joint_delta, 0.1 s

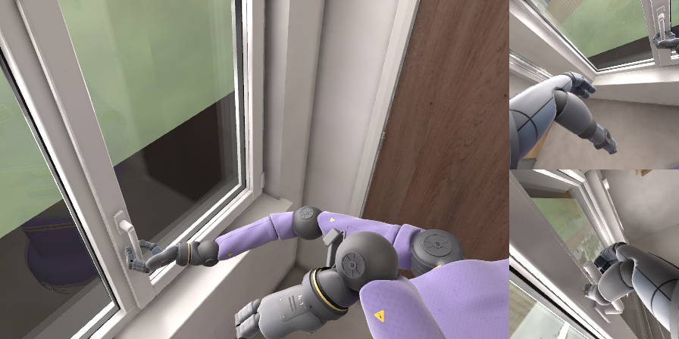R joints 81 45 -93 50 -86 -32 74, 772 -479 1084, 77 -55 33, 58 81 -1, 14, tips 17 26 104, 26 56 105, 7 56 105. L joints 140 -5 -85 60 94 -97 66, 472 -71 1345, 0 0 -100, -100 0 0, 83, tips 17 11 104, 26 -92 107, 7 -92 107. Torso joints 339. Camera 544 182 1887, -11 -75 -65, -99 15 0

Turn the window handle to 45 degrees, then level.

R500502501503501500497510t500495501i500504501m500503501
